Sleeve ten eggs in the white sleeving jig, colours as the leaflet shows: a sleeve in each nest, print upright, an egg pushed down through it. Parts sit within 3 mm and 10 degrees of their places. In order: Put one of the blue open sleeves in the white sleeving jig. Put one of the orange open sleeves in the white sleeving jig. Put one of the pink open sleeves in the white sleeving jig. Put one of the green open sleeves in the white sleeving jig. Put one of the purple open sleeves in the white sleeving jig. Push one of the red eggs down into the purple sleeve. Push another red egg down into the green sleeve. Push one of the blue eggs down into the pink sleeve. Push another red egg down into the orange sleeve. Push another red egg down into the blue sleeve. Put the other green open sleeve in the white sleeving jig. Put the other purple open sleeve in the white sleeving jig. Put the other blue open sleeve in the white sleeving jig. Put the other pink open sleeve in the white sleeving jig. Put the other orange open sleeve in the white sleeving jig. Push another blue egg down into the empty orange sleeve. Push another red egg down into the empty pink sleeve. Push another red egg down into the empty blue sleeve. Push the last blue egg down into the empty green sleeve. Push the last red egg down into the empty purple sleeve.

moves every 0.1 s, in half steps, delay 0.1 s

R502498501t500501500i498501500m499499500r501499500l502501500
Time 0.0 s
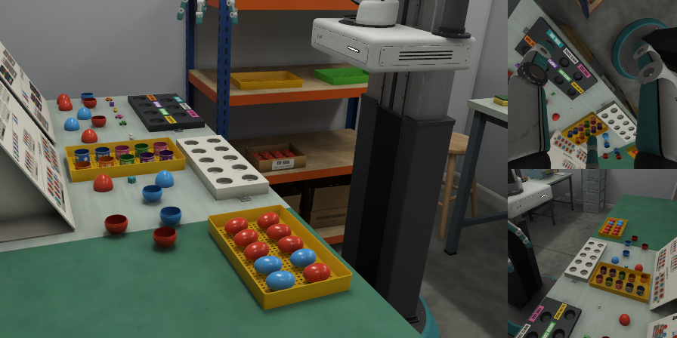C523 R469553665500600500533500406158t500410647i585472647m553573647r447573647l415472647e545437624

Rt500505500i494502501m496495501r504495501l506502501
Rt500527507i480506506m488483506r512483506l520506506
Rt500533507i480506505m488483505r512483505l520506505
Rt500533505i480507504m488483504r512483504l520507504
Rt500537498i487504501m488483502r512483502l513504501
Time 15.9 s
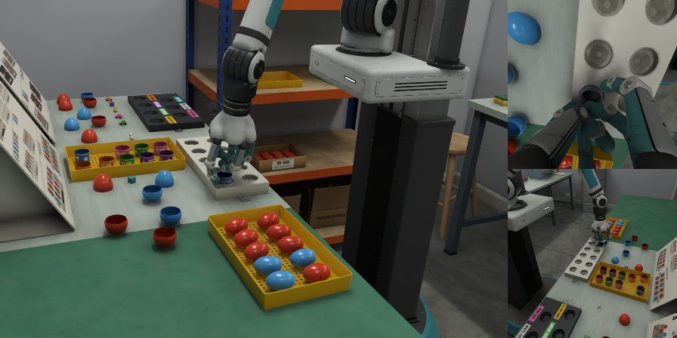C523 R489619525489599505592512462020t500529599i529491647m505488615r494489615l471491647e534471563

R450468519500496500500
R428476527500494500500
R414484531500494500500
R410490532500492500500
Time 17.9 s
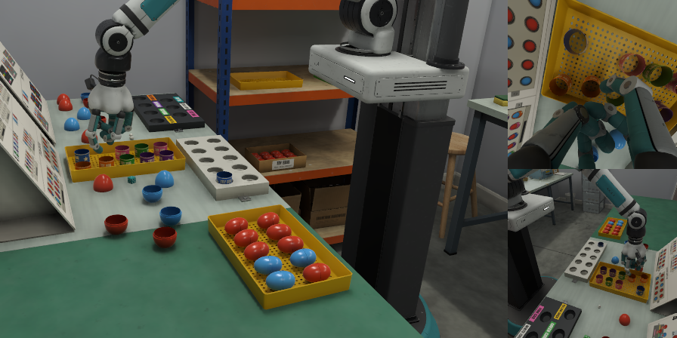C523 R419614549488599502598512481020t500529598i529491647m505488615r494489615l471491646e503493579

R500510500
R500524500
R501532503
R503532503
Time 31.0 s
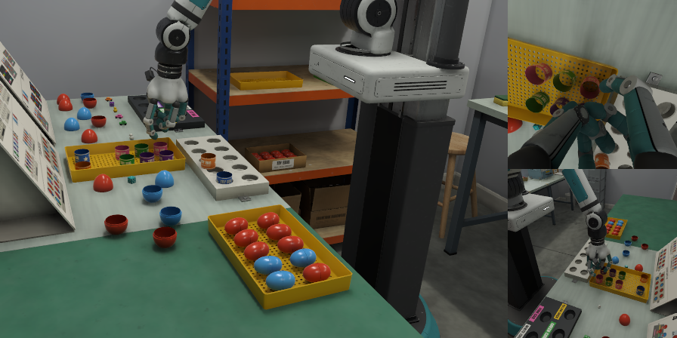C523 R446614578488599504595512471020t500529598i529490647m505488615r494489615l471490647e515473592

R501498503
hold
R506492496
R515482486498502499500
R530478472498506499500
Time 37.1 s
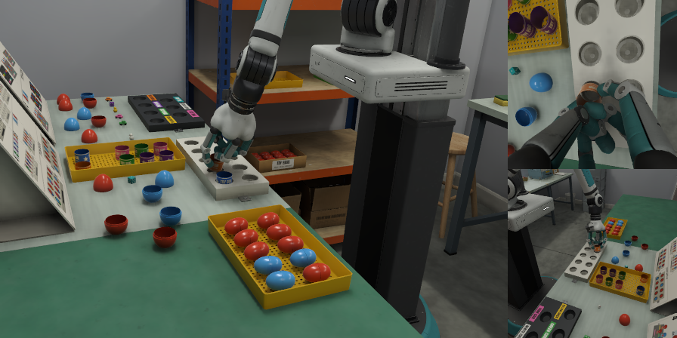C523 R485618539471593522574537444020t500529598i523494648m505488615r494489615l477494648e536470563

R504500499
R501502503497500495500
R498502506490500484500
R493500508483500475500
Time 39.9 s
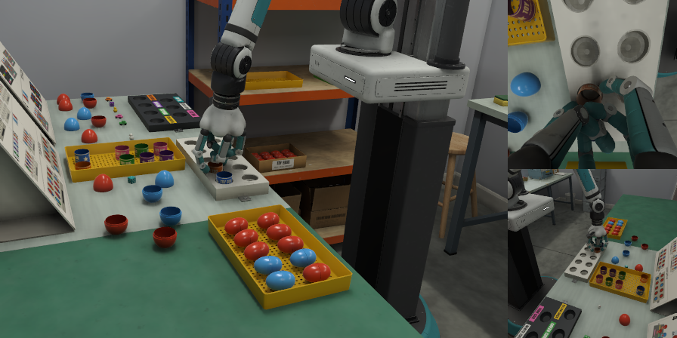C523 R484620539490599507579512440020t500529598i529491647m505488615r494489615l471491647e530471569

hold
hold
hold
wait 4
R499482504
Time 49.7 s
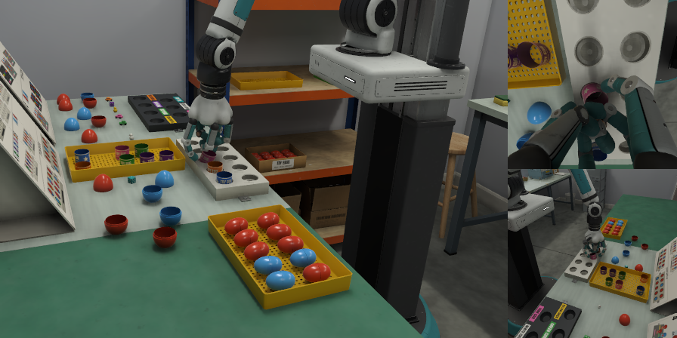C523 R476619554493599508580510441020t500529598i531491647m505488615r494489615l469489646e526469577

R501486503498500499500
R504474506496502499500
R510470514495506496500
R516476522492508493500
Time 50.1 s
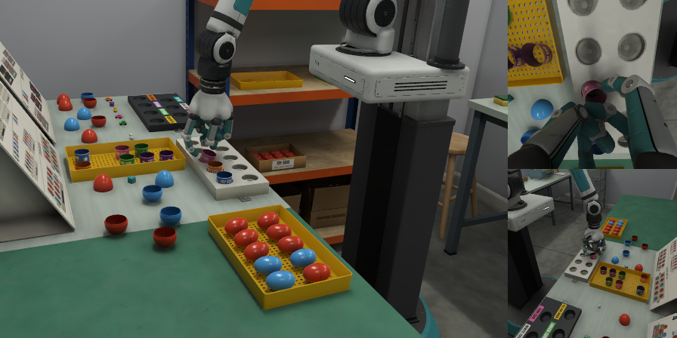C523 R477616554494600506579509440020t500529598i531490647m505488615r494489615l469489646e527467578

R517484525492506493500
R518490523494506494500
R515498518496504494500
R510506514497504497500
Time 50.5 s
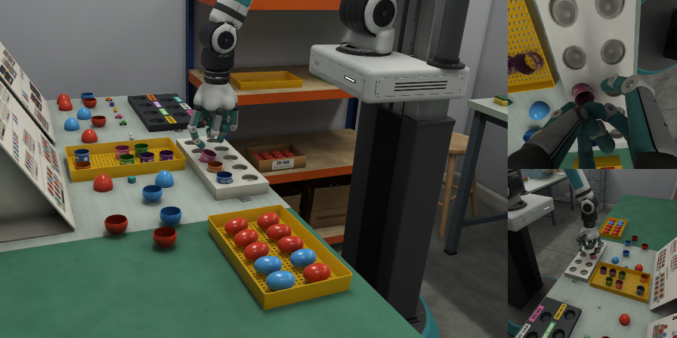C523 R481613559499600501576502436020t500529598i531490647m505488615r494489615l469489646e530464583

R503508509
R499508504498500499500
R497506503
R495506503
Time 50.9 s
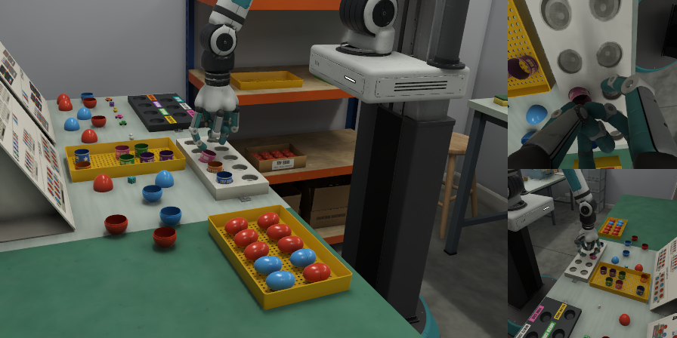C523 R481615560500600500576500435020t500529598i531490647m505488615r494489615l469489646e528465584

R493506502
R493506502
R495504503
R495502503
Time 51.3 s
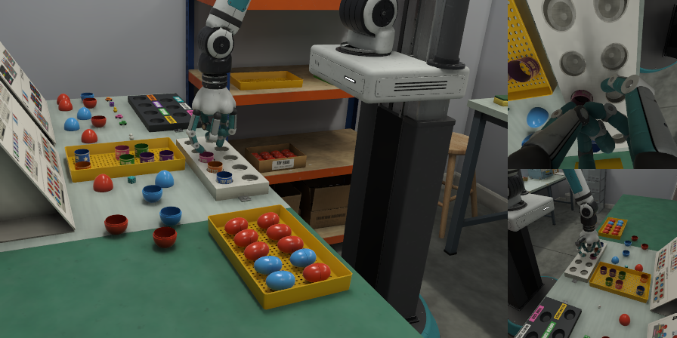C523 R480616560500600500576500435020t500529598i531490647m505488615r494489615l469489646e527466584

R495502503
R497502503
hold
Rl500501501
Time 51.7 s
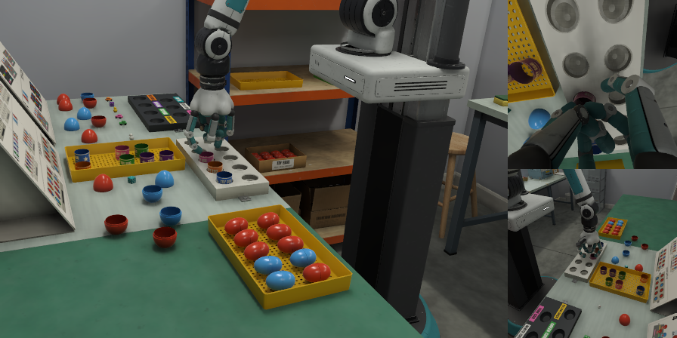C523 R478617560500600499576500435020t500529598i531490647m505488615r494489615l469490646e526467583

hold
Rl500501502
R499498502l499500502
R492488506500498500500l498499502
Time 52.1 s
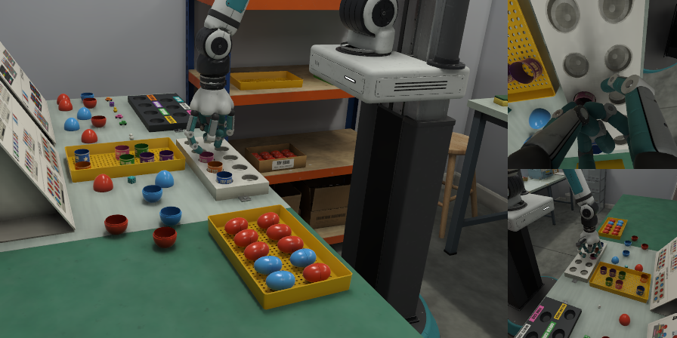C523 R478617560500600499576500435020t500529598i531490647m505488615r494489615l470491647e526467584

R480478508502496501500
R460474514501492503500l499499499
R439476518503488505500l500500499
R422484525503484505500
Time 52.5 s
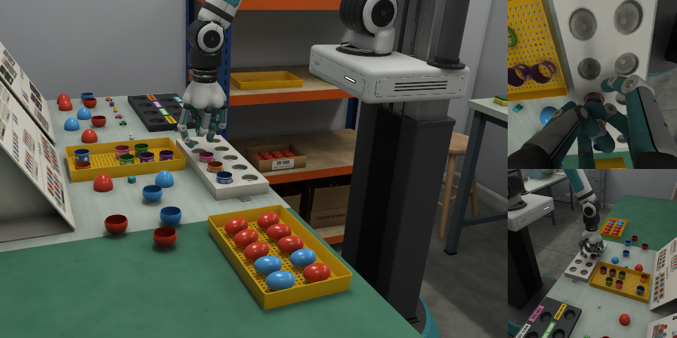C523 R472613562498600500579501438020t500529598i531490647m505488615r494489615l468490648e526466585

R414490527504480506500l501500499
R407494529504478508500
R407496529504480508500
R414500527504482508500
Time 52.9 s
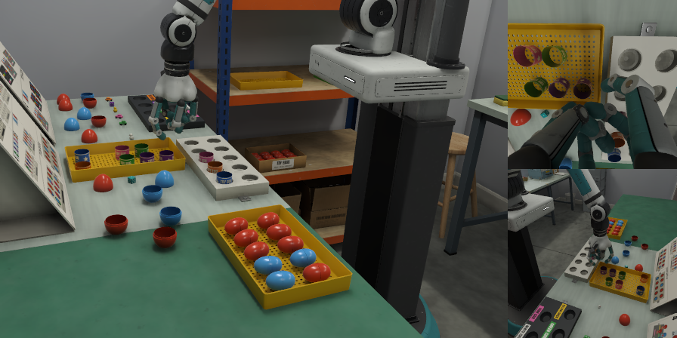C523 R452611567494600502587507451020t500529598i531490647m505488615r494489615l469490647e520470588

R425504524504484508500
R441512519503488505500
R458516514503492505500
R479510508
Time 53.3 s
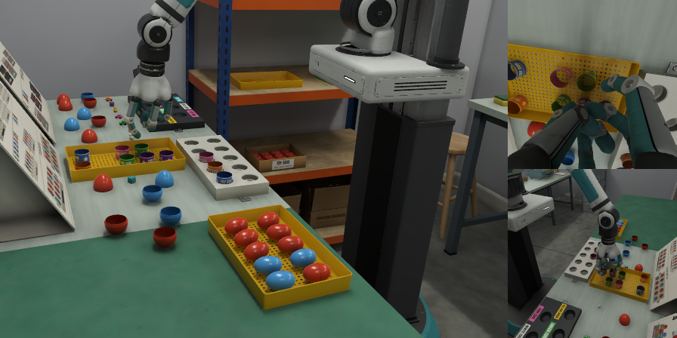C523 R437613572490599504591511461020t500529598i531490647m505488615r494489615l469490647e512477589

R494502504
hold
R502498501500500500500
R502498501
R502500501
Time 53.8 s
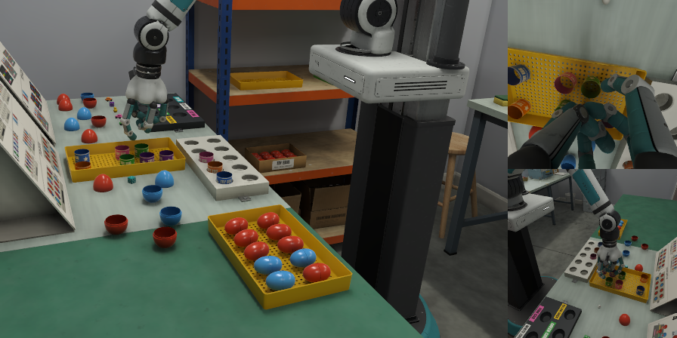C523 R435614572489599505592512461020t500529598i531490647m505488615r494489615l469490647e510479589

R502510501
R502522501
R502530501
R502532501
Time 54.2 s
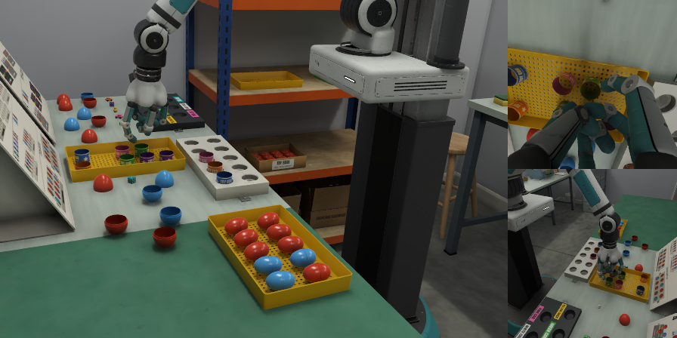C523 R435616572489599505592512461020t500529598i531490647m505488615r494489615l469490647e509480589

R502528501
R502522501
R502514501
R501508503
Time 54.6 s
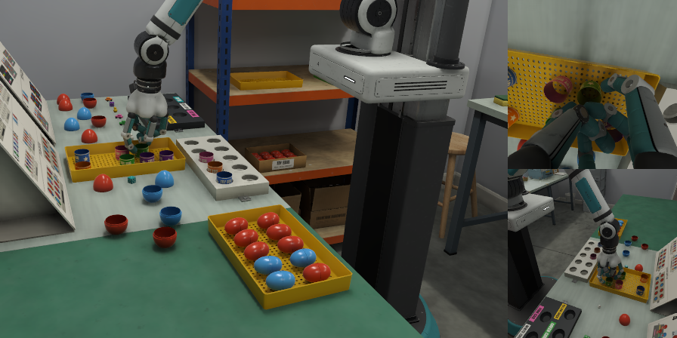C523 R435623572489599505592512462020t500529598i531490647m505488615r494489615l469490647e506484588

hold
hold
hold
Ri490503500l509503500
hold
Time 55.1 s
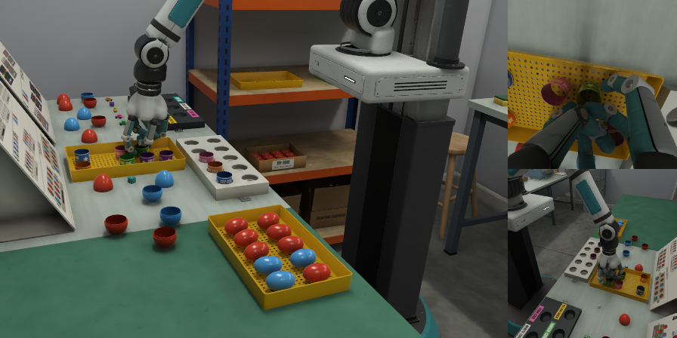C523 R435624572489599505592512462020t500529598i531490647m505488615r494489615l470490647e506485588

hold
Rl505502500
Ri493501498l507502499
Ri491501497l510503498
Ri488501495l512503496
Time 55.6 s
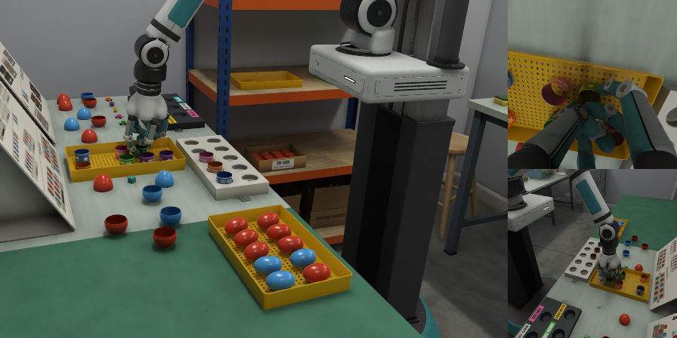C523 R435624572489599505592512462020t500529598i524493648m505488615r494489615l476493648e506484588

Ri486502494l514503494
Ri484502492l514502493
Ri483501492l513501494
hold
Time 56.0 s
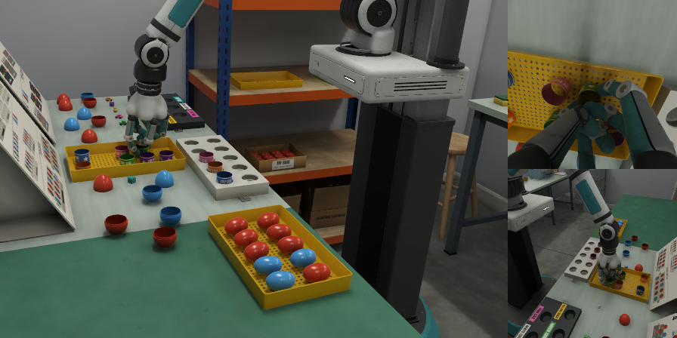C523 R435624572489599505592512462020t500529598i524493647m505488615r494489615l477494648e506484588

hold
R502482501
R502464501
R510448501501504503500
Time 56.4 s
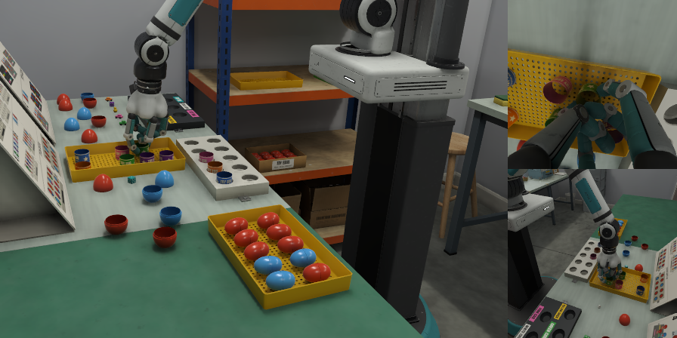C523 R435622572489599505592512461020t500529598i523493647m505488615r494489615l476494648e506484588

R521442499503510503500
R544452495507518504500
R563470493508524507500
R568484491510526509500
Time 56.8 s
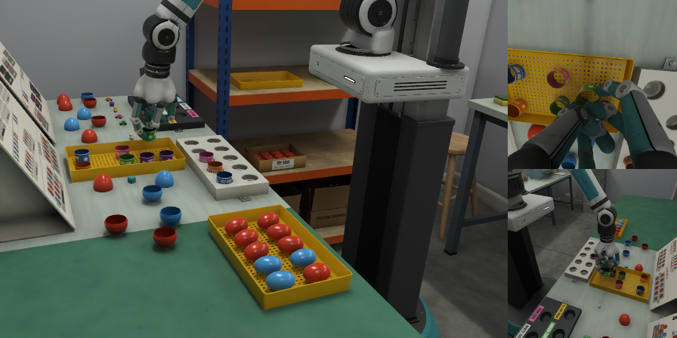C523 R442612571487599509587516453020t500529598i523493647m505488615r494489615l476494648e514475588

R564490491510528509500
R563496493510528509500
R563498493509526511500
R563498493507526511500
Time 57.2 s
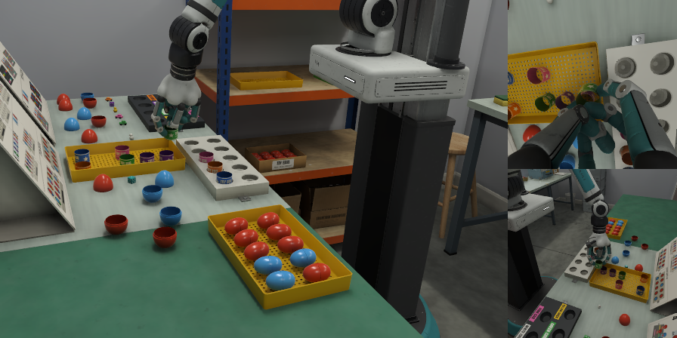C523 R456610569482596519574526438020t500529598i523493647m505488615r494489615l476494648e522469584

R563502493507526511500
R560508496507522511500
R552516496506518508500
R532522498503512505500
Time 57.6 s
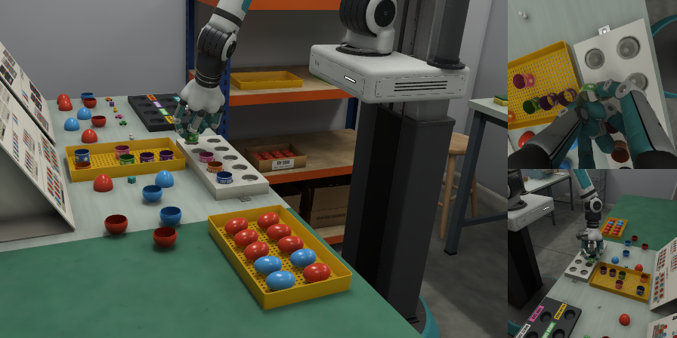C523 R469611568478593528560536428020t500529598i523493647m505488615r494489615l476494648e528466580

R516526501
R506516502500502500500
hold
hold
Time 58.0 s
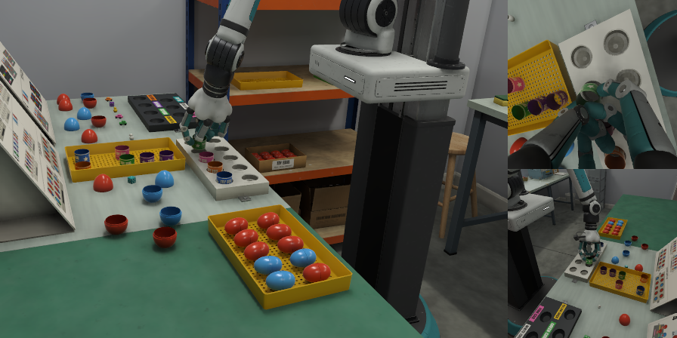C523 R472615567477593530556537426020t500529598i523493647m505488615r494489615l476494648e527468576

hold
R503510503
R503520503498500499500
R504516501
R505506497
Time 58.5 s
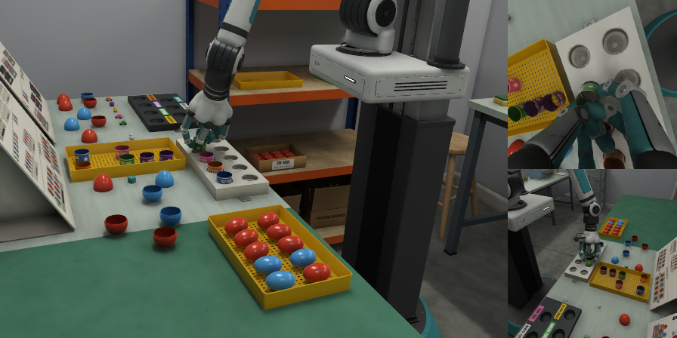C523 R472618567478593529556537426020t500529598i523493647m505488615r494489615l476493648e526470576

R505502497498500499500
R504502501494500498500
R499502508485500489500
R496500511476500482500
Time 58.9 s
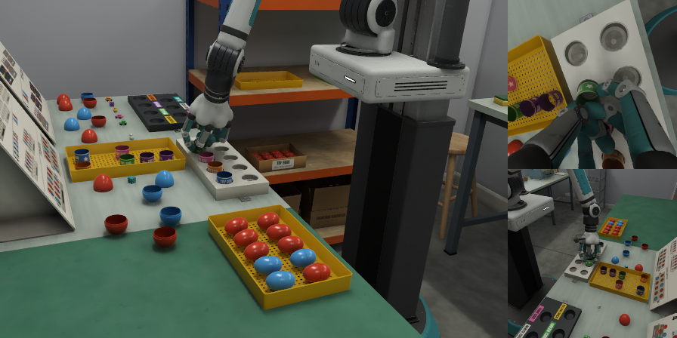C523 R473619567478594527557535425020t500529598i522492647m505488615r494489615l476493648e526470575

R494500513475500481500
R492502512476500484500
R495502509485500489500
R499502504495500496500
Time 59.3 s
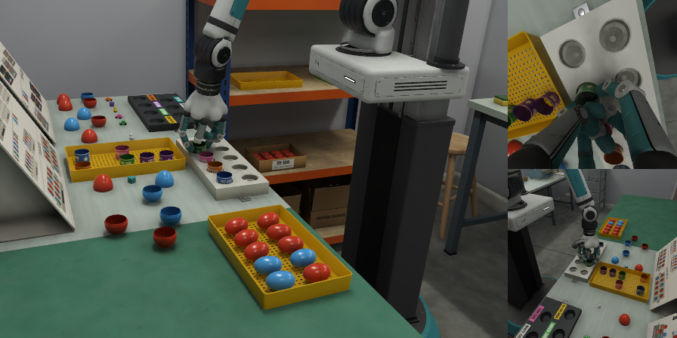C523 R472620568491599511560514421020t500529598i522492647m505488615r494489615l475493648e523469583

hold
R501500503i499501500l505500498
Rl507501496
Ri498501499l509501495
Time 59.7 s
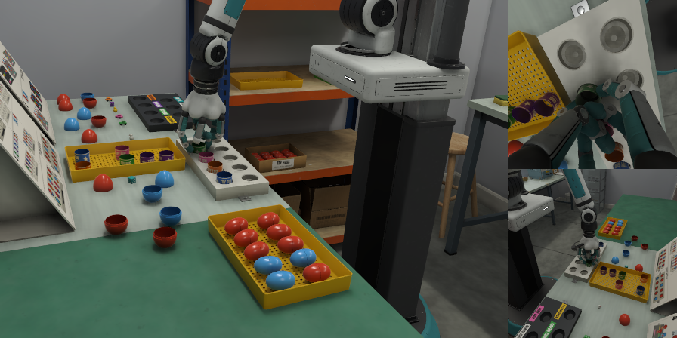C523 R471620569493599509560511421020t500529598i522493647m505488615r494489615l475493648e522469584

Ri494501497l511501494
Ri491500496l512501494
Ri505497499l497497498
Ri508496499l493496499
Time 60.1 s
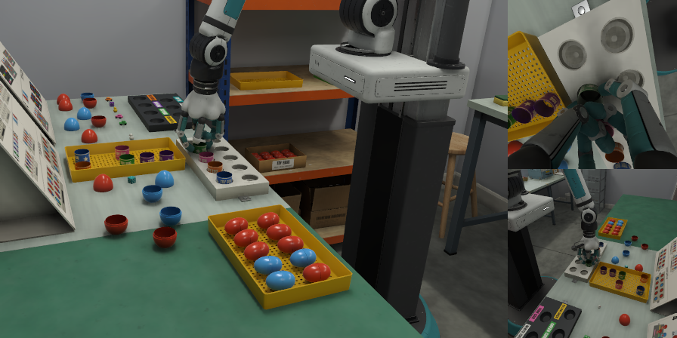C523 R471620569493599509560511421020t500529598i525493648m505488615r494489615l478493646e522469584

Ri508496499l492496499
Ri507498500l489497501
Ri502500501l495500502
Ri499500501l499501502
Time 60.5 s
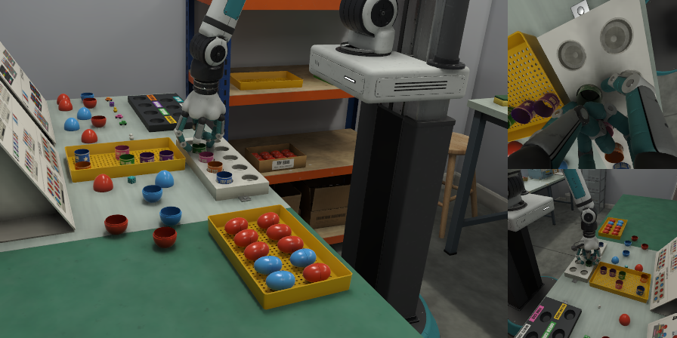C523 R471620569493599509560511421020t500529598i532490646m505488615r494489615l470489645e522469584

Ri498500500
hold
hold
hold
R499484502500498500500
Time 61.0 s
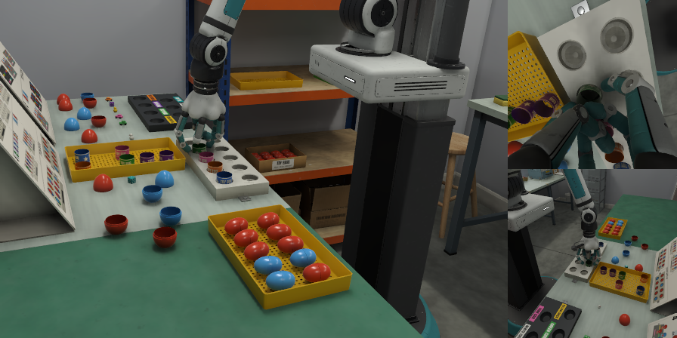C523 R471620569493599509560511421020t500529598i531490647m505488615r494489615l469490647e522469584

R497468501498494499500
R489460496499484497500
R477464494497474495500
R467474491496468492500
